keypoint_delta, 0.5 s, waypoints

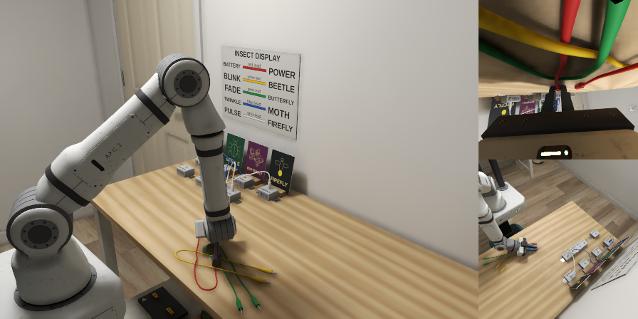R -85 630 1004, -14 54 83, -99 0 -17, 10. Base. Camera 1465, 0 37 93, 100 1 0

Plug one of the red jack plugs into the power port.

R501447522480511489500511490 B500500500
